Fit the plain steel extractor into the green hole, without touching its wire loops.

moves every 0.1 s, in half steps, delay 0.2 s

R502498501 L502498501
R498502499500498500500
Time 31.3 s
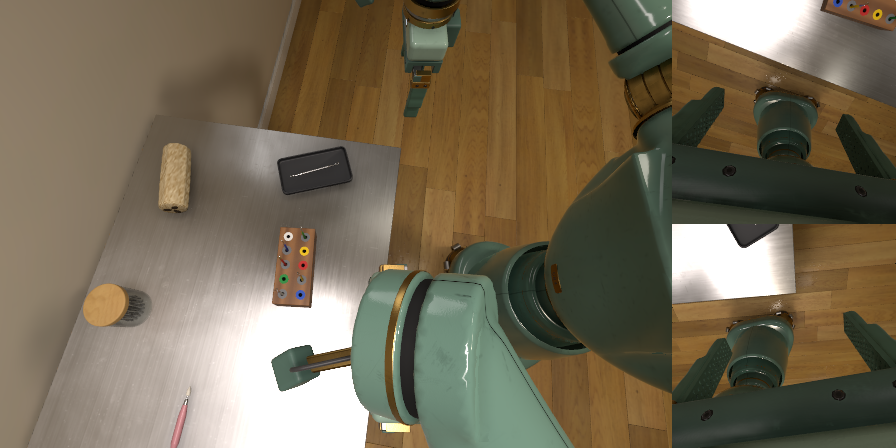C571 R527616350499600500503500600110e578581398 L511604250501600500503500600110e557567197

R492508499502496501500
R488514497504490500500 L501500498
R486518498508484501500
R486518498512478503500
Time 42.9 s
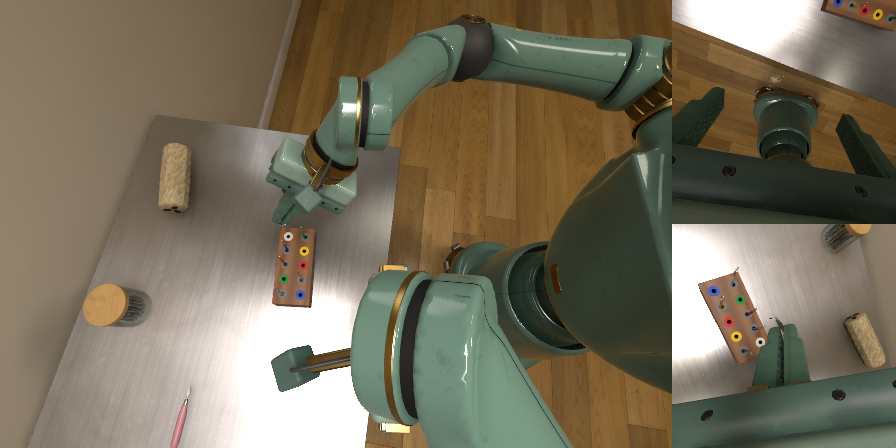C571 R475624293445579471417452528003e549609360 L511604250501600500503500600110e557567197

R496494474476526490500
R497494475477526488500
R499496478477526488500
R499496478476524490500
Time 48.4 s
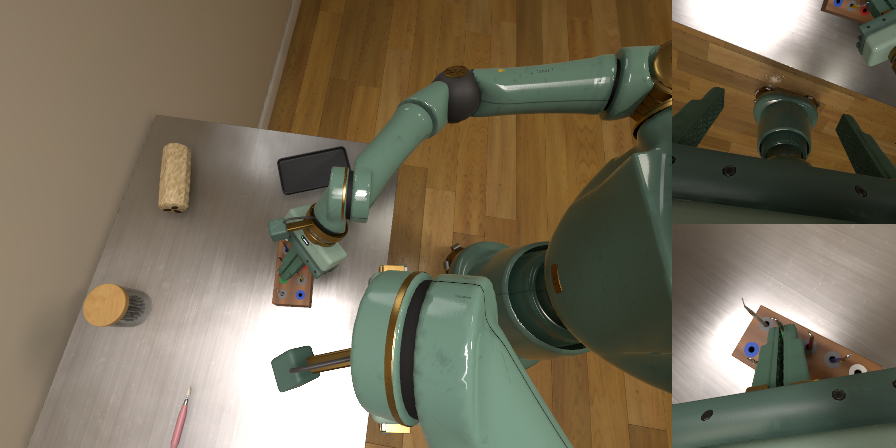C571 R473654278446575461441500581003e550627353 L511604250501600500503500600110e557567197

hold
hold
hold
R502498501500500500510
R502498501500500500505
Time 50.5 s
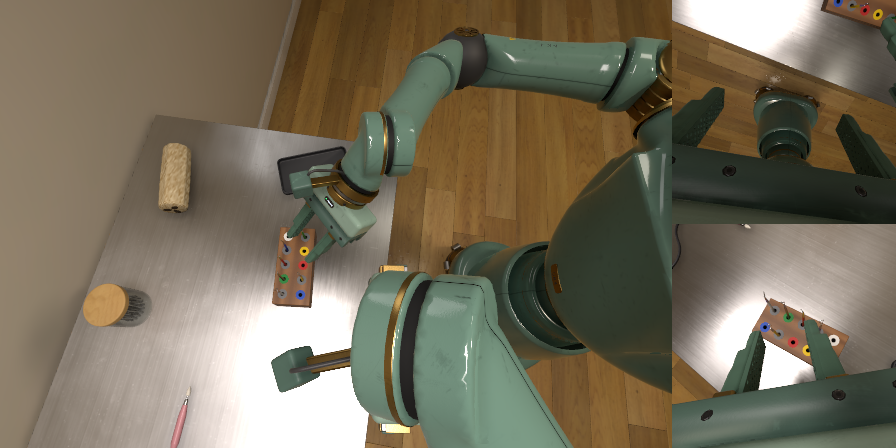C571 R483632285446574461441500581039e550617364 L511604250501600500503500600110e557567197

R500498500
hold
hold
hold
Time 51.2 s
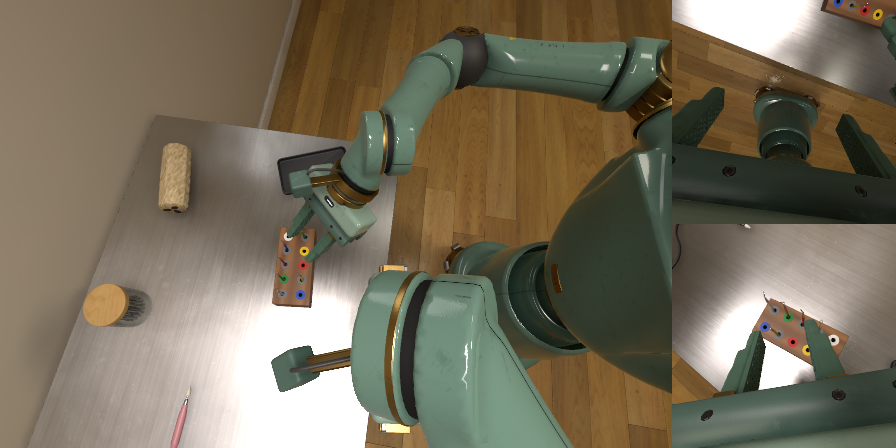C571 R483632285446575461441500581039e550617364 L511604250501600500503500600110e557567197

done
